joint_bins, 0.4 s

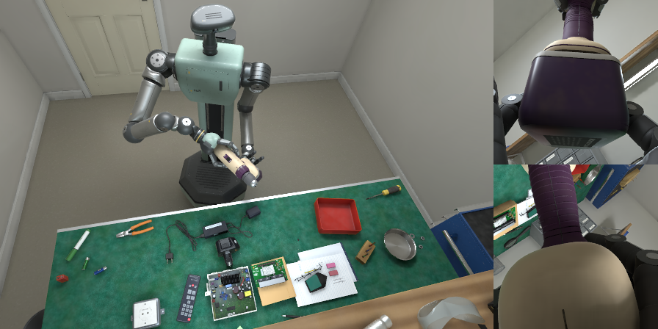R joints 55 16 -41 117 -63 -27 37, 512 160 1152, 34 87 -35, -59 49 65, 40, tips 0 -35 144, 23 16 145, 0 23 147, -23 29 146. L joints -26 -9 8 106 -17 58 25, 448 228 994, 67 3 74, 62 -57 -54, 62, tips 0 40 144, 23 -85 143, 0 -40 146, -23 -89 140. Torso joints 724. Camera 1168 194 2083, -56 3 -83, -8 99 9

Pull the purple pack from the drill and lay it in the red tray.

128 128 128 128 128 128 128 51 128 128 128 128 128 128 128 128 128 128 128 128 127 131 131 120 127 137 130 96 128 129 129 128 128 128 128 128 127 128 132 130 128
